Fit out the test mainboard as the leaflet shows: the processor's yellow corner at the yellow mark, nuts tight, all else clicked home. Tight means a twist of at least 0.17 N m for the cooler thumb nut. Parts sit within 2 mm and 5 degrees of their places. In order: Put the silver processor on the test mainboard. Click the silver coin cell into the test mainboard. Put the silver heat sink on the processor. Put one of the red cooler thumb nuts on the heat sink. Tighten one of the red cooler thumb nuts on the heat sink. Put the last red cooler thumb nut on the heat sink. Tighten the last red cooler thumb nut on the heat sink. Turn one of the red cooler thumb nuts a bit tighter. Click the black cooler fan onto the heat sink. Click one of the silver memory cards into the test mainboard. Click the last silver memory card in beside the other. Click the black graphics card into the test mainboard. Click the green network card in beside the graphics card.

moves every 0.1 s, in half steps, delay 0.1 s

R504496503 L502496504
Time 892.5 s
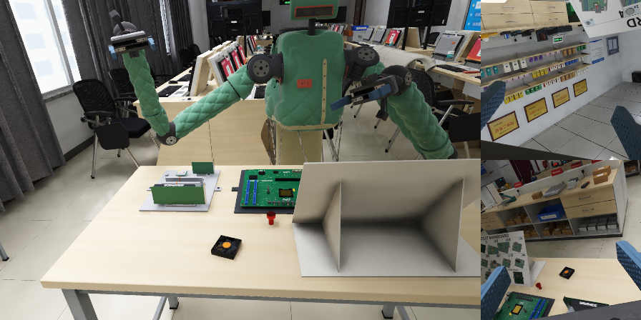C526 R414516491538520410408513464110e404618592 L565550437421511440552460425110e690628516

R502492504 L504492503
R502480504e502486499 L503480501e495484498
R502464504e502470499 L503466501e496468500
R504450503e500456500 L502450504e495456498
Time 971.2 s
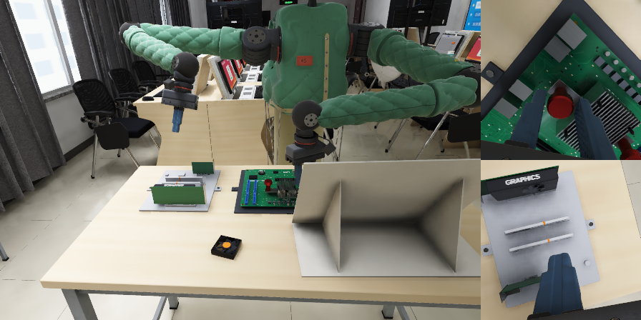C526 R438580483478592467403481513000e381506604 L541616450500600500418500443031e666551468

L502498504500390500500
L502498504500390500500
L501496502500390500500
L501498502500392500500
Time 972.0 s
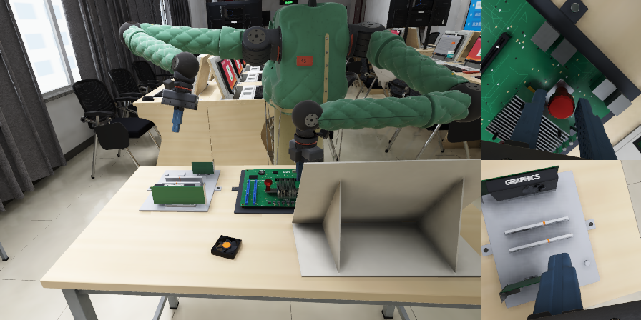C526 R438580483478592467403481513000e381506604 L540616450500600501557501418031e665564471

L504498503497390499500
L504496503498390501500
L501498502500390500500
L501498502500390500500
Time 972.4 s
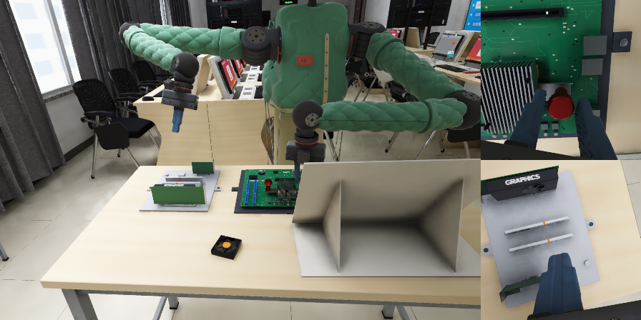C526 R438580483478592467403481513000e381506604 L541616450500600500598500483031e664571473

L501498502500390500500
L503498501500392500500
L502498504500390500500
L501496502499390498500
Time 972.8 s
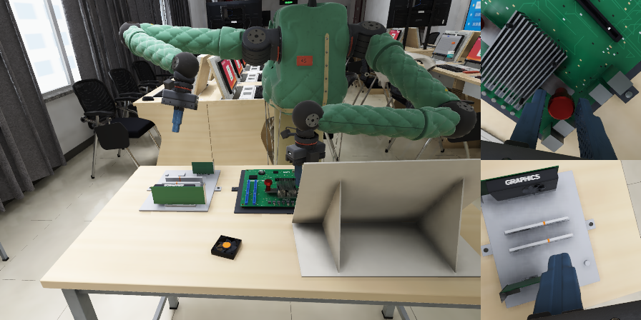C526 R438580483478592467403481513000e381506604 L540616450500600500581500558031e663580476

L501498502500400500500
L501498502500432500500
hold
hold
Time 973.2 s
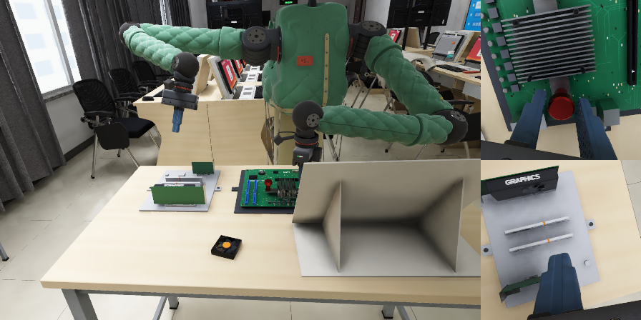C526 R438580483478592467403481513000e381506604 L540616450500600500545500589031e661585479

L503498501500500500469
hold
hold
L501496502
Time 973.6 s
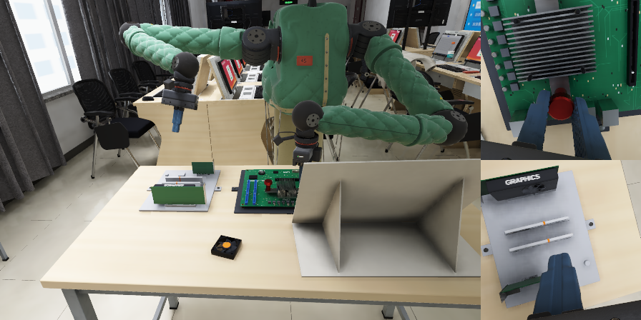C526 R438580483478592467403481513000e381506604 L540616450500600501545499590023e661585479

L501496502498508501500
L501496502498544501500
L501496502500584500500
L501496502500606500500
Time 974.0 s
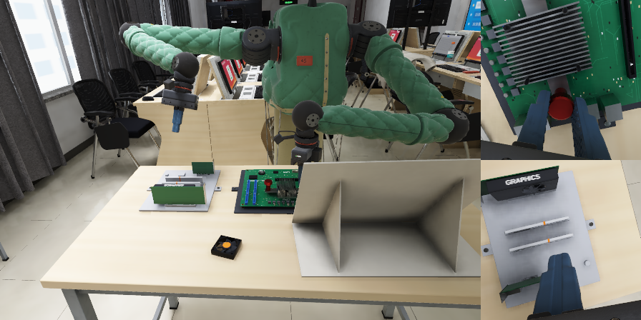C526 R438580483477592467403481513000e381506604 L540616450500600500568500573023e662582477

L501496502498612501500
L501496502498610501500
L501496502500608500500
L501496502500610500500
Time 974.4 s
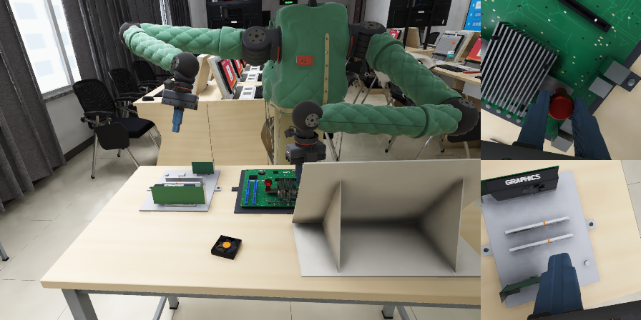C526 R438580483477592467403481513000e381506604 L540616450500600500600500502023e664572474

L501496502498610501500
L501496502498612501500
L501496502500610500500
L501496502500610500500
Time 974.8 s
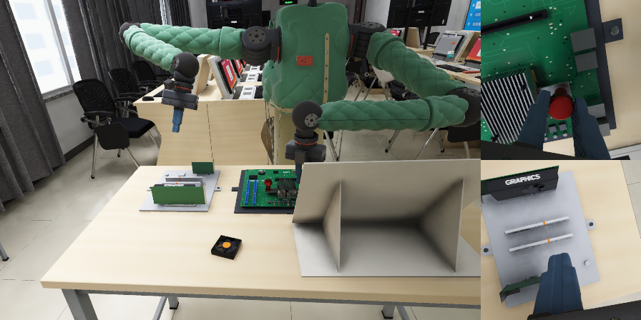C526 R438580483478592467403481513000e381506604 L540616450501600500572500431023e665564471

L501496502501610502500
L501496502501610502500
L501496502500610500500
L501496502500610500500
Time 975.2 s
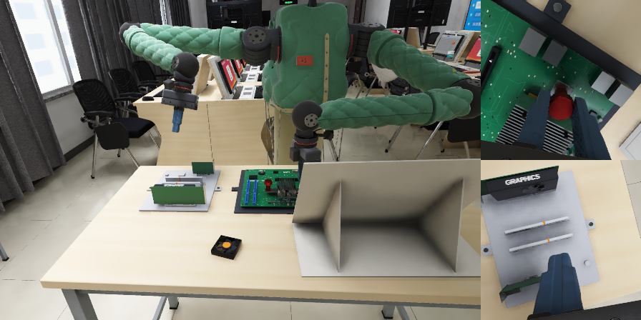C526 R438580483477592467403481513000e381506604 L540616450500600500502500400023e665557469

L501496502501610502500
L501496502500612500500
L501496502500608500500
L501496502500610500500
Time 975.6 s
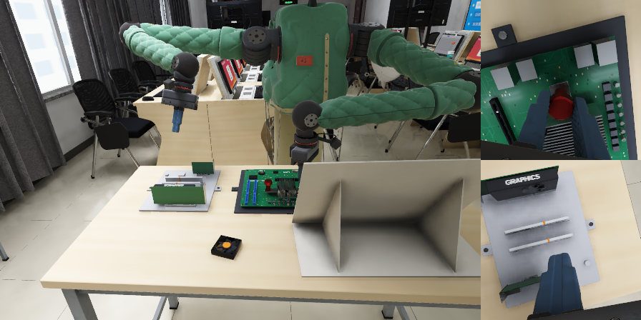C526 R438580483477592467403481513000e381506604 L540616450500600500431500427023e665551468

L501496502500610500500
L501496502500612500500
L501496502500610500500
L501496502500612500500
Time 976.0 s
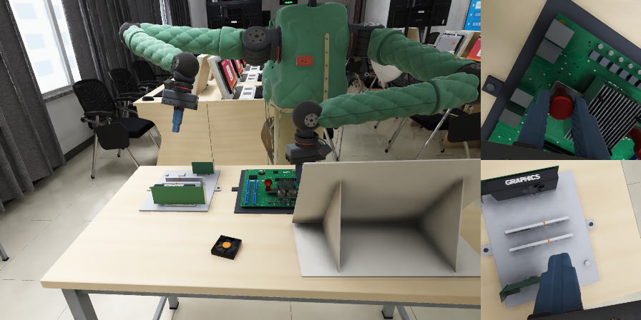C526 R438580483478592467403481513000e381506604 L540616450500600500400500498023e665546467

L501496502500610500500
L501496502500610500500
L501496502499608498500
L501496502499610498500
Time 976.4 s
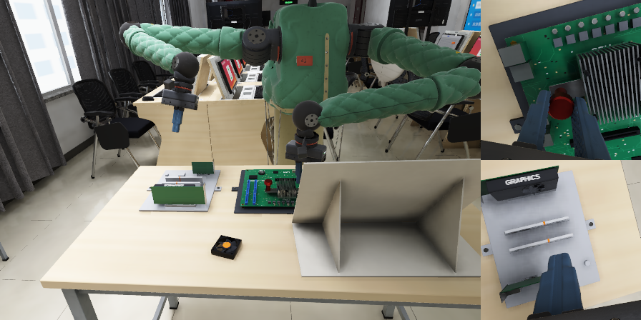C526 R438580483478592467403481513000e381506604 L540616450500600500427500569023e665542466

L501496502500604500500
L501496502500568500500
hold
hold
